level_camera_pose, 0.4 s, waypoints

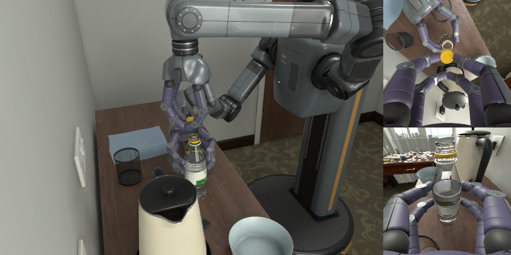R -7 523 722, 19 29 -94, -98 0 -20, 56, tips 22 -37 176, 22 38 176, -22 40 176, -22 -40 177. L -20 367 687, 0 100 0, 92 0 -39, 25, tips 22 21 176, 22 -24 176, -22 -7 171, -22 7 171. Camera 640, -2 49 87, 100 3 0
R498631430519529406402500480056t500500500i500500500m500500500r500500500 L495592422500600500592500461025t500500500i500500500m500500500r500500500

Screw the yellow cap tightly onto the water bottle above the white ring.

R498631431519529406402500480038t500517495i500475493m500474493r500526493 L495593422500600500592500461010t500477490i500535484m500518491r500482491
